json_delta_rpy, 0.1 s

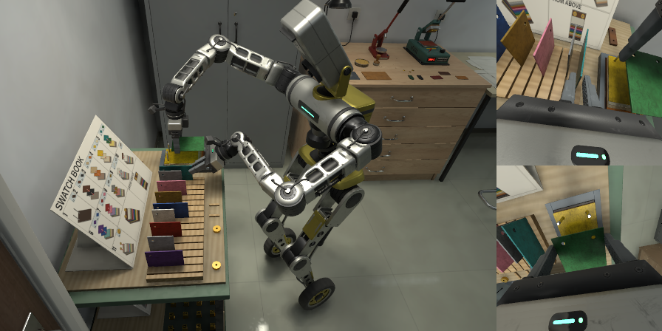R 507 -249 117, 0 0 -100, -39 -92 0, 89. L 501 -115 87, 75 -32 -57, -39 -92 0, 14. Base. Camera 801 786 915, -39 -65 -65, -88 47 5

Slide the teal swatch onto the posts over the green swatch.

{"right": {"grip": 0.68}, "left": {"position": {"x": 2.8, "y": -0.8, "z": -2.4}}}
